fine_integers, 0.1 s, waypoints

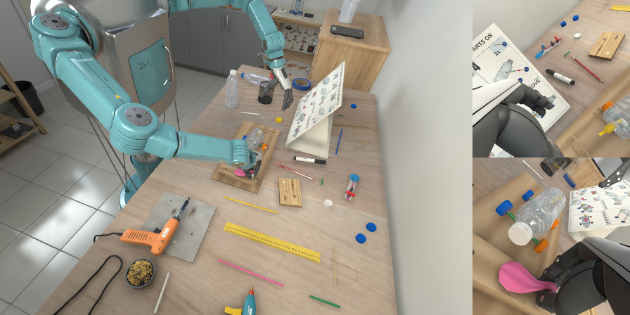R 567 -97 798, 12 0 -99, 24 97 3, 5, tips 15 35 124, 24 55 126, 7 57 125. L 553 204 934, -24 -11 -96, -96 16 22, 94, tips 16 7 124, 21 -101 126, 4 -101 126. Base. Camera 666 -668 1471, -19 67 -72, 94 34 7
56745,-9726,79754,3733,29992,241,550,1515,3533,12402,2417,5463,12562,653,5704,12528,55284,20373,93433,18830,-21813,-1037,9355,1553,746,12448,2130,-10095,12553,391,-10123,12550,0,0,0

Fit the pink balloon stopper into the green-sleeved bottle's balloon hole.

56746,-9714,79761,3731,29993,244,0,1604,4518,12086,2214,4871,12369,559,5203,12327,55286,20373,93432,18830,-21813,-1038,9366,1554,755,12471,2125,-10108,12549,400,-10065,12518,-9,31,1
